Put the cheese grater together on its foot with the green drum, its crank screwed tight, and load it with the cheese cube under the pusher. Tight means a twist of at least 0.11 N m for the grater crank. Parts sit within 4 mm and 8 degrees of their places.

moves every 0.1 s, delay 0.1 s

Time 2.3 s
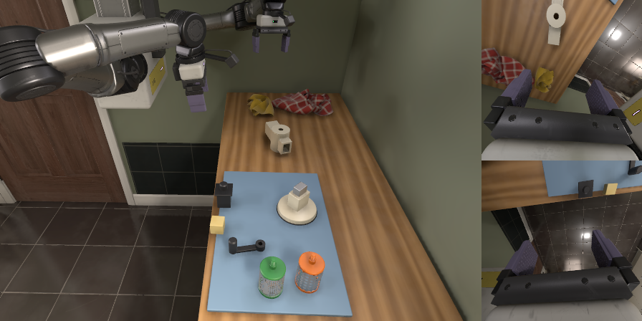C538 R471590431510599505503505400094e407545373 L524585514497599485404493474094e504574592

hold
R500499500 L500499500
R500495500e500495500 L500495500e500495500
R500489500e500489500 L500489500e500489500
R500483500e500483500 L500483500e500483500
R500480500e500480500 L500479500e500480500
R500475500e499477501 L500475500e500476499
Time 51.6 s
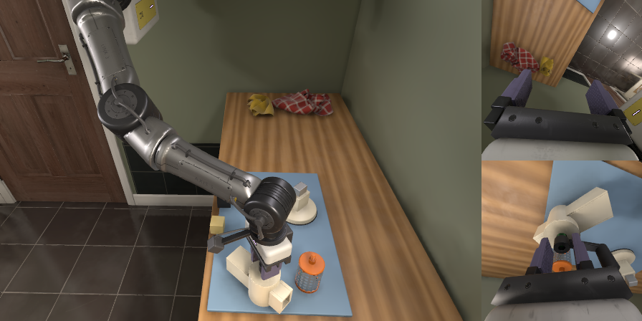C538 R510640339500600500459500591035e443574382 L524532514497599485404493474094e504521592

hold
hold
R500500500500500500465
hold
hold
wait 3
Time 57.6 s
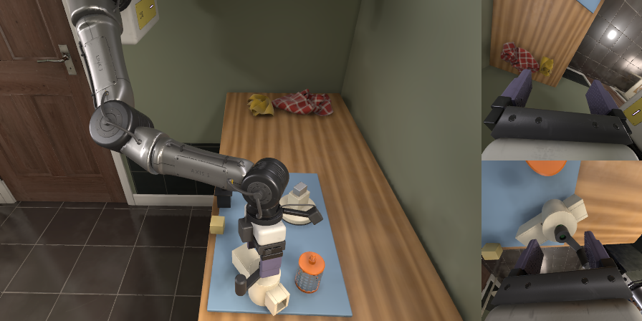C538 R509635341500597477542480411071e434583384 L524532514497599485404493474094e504521592

R496499504492459511500
R496499505492460512500
R497499504492460513500e489487489
R496500504491460514500e490486488
R496500504491460515500e491487490
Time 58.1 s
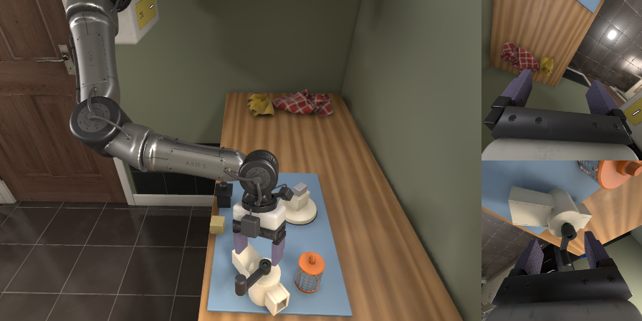C538 R507635343501593462594486468071e427578379 L524532514497599485404493474094e504521592

R496502504492461516500e493488492
R497501504492461517500e495487492
R497501504491461518500e496487492
R497501505491462518500
R497502505491462519500
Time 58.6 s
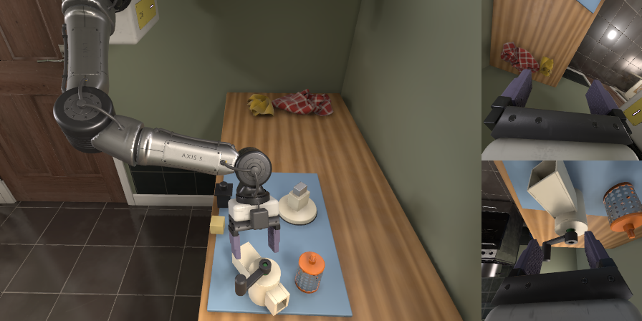C538 R505635346505586450591516538071e424571375 L524532514497599485404493474094e504521592

R497502505491462520500
R497502505490463521500
R497502505489463521500
R497503505489463522500
R497503505489464522500
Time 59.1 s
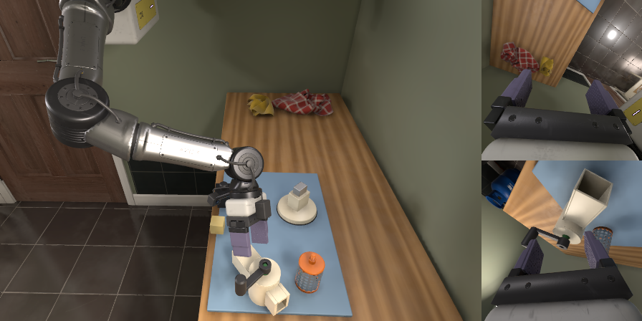C538 R503637348512580441535552577071e423566372 L524532514497599485404493474094e504521592

R497503505489465522500
R497503505488465523500
R497504505487465524500
R498504506487465523500
R497504505486466523500
